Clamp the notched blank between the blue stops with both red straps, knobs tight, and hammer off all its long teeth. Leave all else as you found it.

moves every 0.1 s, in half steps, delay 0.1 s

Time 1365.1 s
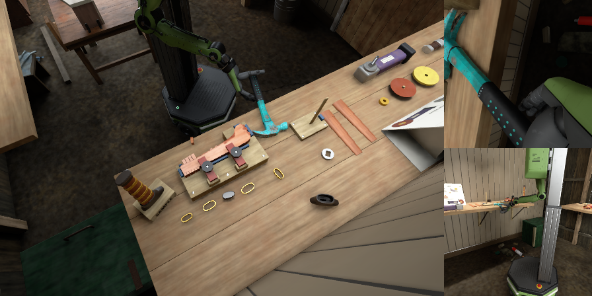C565 R538705418599512493486582444096t516488623i521605625m504606626r488606622e430661464

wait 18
R514500500501500498500
R526502500501502498500
R535502501502502497500
R534502502
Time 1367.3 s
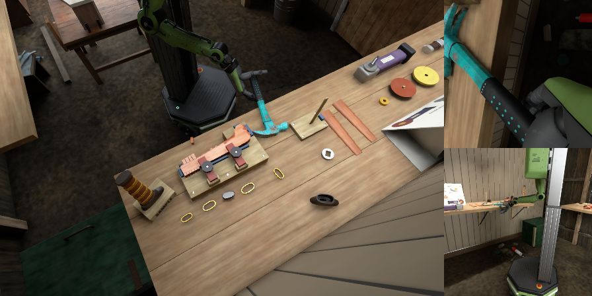C565 R542705418599510492487582445096t516488623i521605625m504606626r488606622e434662465

R532500501500500496500
R529500502
R518500502501500498500
hold
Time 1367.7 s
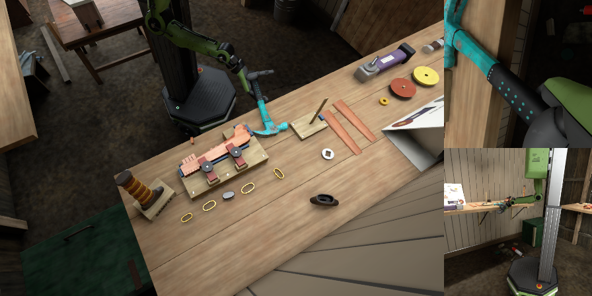C565 R548705419599508492489583445096t516488623i521605625m504606626r488606622e439664467

R500500500
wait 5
Rt510506502i501506498m500502500
Rt541531500i502518491m500513497r499506498
Rt558561484i504530481m500526492r498512496
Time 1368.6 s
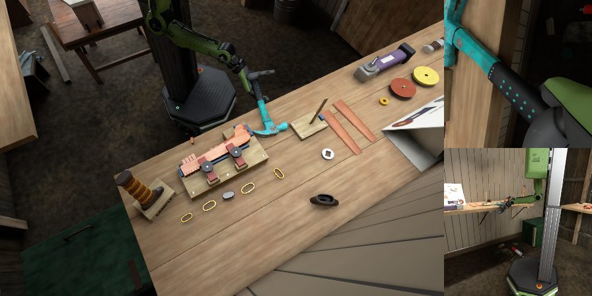C565 R548705419599508492489583445096t523491624i521608623m504608626r488607622e440664467

Rt544584464i505529479m500536483r496528485
Rt502585453i504523480m500528484r496530480
Rt482556467i502512488m500517487
Rt480528484i501504496r499507494
